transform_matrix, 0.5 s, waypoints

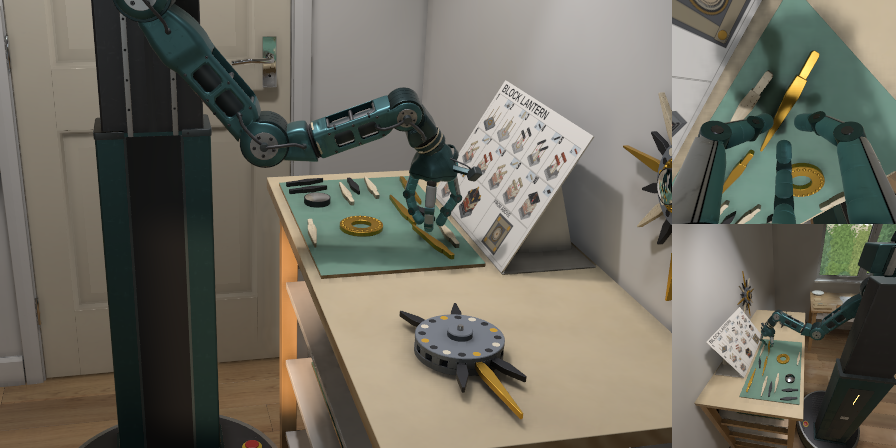R 152 526 56, -1 -1 -100, 16 -99 0, 28, tips 0 -23 152, 19 11 152, -19 11 152. Base. Camera 1751 -3 742, -90 19 -39, 20 98 2
matrix: 0.987 0.163 -0.007 0.152 0.162 -0.987 -0.005 0.526 -0.008 0.004 -1.000 0.056; gripper: 0.028; thumb: 0.000 -0.023 0.152; index: 0.019 0.011 0.152; middle: -0.019 0.011 0.152
base: 0.000 0.000 0.000

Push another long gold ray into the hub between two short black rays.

matrix: 0.988 0.154 0.001 0.152 0.154 -0.988 0.002 0.525 0.001 -0.002 -1.000 0.022; thumb: 0.000 -0.022 0.153; index: 0.020 0.011 0.152
